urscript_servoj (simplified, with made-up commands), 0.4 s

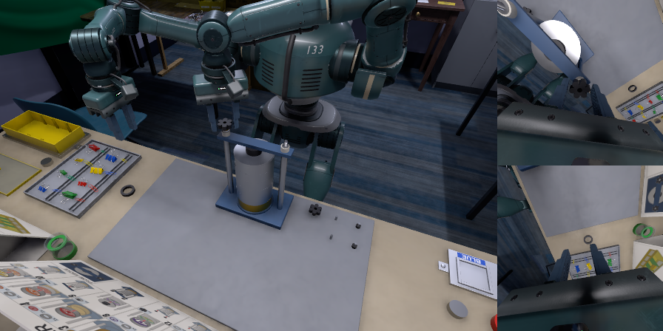R joints 123 55 -111 93 -71 94 -54, 473 -312 247, 1 1 -100, 100 0 1, 38. L joints 137 -3 -115 83 -39 77 104, 389 -73 276, 0 1 -100, 58 -81 -1, 41. Torso joints 347. Base. Camera 859 208 672, -64 -30 -70, -41 91 -2
right: servoj([2.1454, 0.9556, -1.9445, 1.6231, -1.2438, 1.6477, -0.9458])
right: rq_move(168)
left: servoj([2.3844, -0.0509, -2.0141, 1.4512, -0.6720, 1.3366, 1.8095])
left: rq_move(159)
set_torso([0.347])
set_base([0.000, 0.000, 0.0000])

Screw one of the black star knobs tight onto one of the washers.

right: servoj([2.1444, 0.9562, -1.9450, 1.6239, -1.2447, 1.6463, -0.9455])
left: servoj([2.4961, -0.1098, -2.1553, 1.4533, -0.4914, 1.2608, 2.4666])
